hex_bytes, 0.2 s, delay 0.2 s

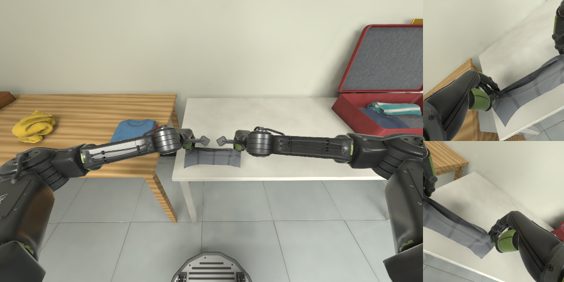R 106 479 411, -7 99 14, 3 -13 99, 0, tips 12 49 120, 20 58 125, 4 59 125, -12 52 121, -28 54 109. L -90 478 417, 7 99 13, -4 13 -99, 0, tips 18 -50 120, 26 -61 126, 4 -56 123, -12 -54 121, -28 -56 109. Base. Head 0 46. Camera 625, 0 72 69, 100 0 0

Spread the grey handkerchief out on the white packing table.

8087417FE8068027E6FFF8008008008008008008008008008008008008008008008008D38007FF7FC7E3FFF800800800800800800800800800800800800800800800800800800800800
